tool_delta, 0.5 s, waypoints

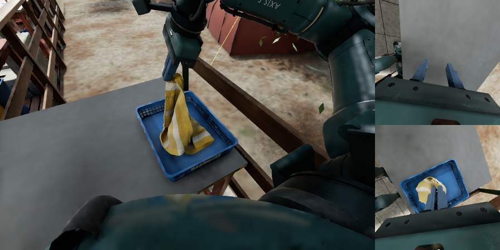R -52 208 364, -38 91 15, -26 -26 93, 4. L -514 289 41, -7 98 16, -46 -18 87, 44. Base. Head -28 48. Camera 1304, 0 74 67, 100 0 0

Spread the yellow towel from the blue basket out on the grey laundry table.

R501502495499502500496 B500500500 E500500
